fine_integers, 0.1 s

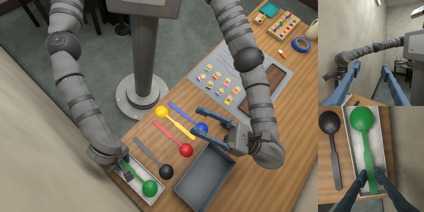R 710 -35 27, 9 12 -99, 79 -62 0, 20. L 594 210 297, -32 -94 13, -94 30 -14, 60. Camera 760 47 787, -39 7 -92, -4 99 9
70977,-3497,2686,-27540,-13434,-2151,2047,59355,20988,29695,8039,-13163,11239,5960

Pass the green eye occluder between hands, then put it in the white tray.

70962,-3504,2353,-27542,-13442,-2174,17,59351,20997,29699,8046,-13155,11229,5960
